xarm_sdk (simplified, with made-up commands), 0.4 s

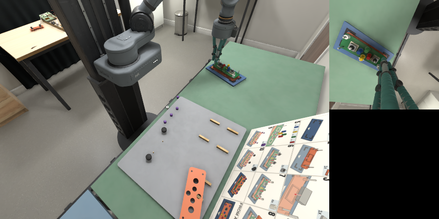R 355 401 74, 0 0 -100, -49 -87 0, 11. Base. Camera 605 -362 572, -41 47 -78, 79 61 -5
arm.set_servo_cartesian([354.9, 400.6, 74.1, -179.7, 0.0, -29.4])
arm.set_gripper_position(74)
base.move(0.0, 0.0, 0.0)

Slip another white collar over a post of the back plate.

arm.set_servo_cartesian([354.6, 400.4, 65.8, -179.7, 0.0, -29.5])
arm.set_gripper_position(42)
base.move(0.0, 0.2, 0.0)
